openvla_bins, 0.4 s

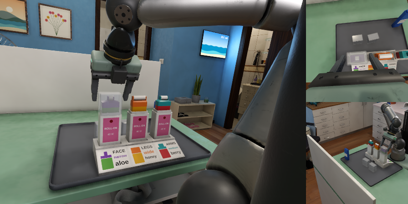R -117 -17 460, -30 71 64, 90 -2 44, 74. Base. Camera 277, 9 -97 -22

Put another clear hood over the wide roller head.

129 112 125 126 128 127 172 128 128 128
